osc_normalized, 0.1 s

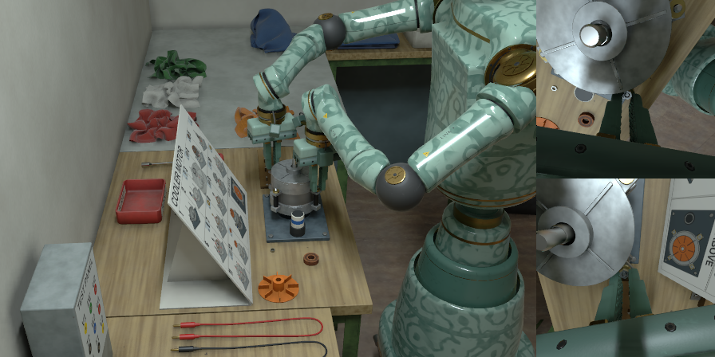R 535 -32 116, -1 1 -100, 97 24 0, 10. L 437 79 116, 0 -1 -100, -97 -25 0, 10. Base. Camera 634 1358 946, -5 -84 -53, -100 7 -1

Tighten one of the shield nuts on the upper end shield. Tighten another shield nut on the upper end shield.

[0.000, 0.000, 0.000, 0.000, 0.000, 0.000, 0.87, 0.000, 0.000, 0.000, 0.000, 0.000, 0.000, 0.87, 0.000, 0.000, 0.000]
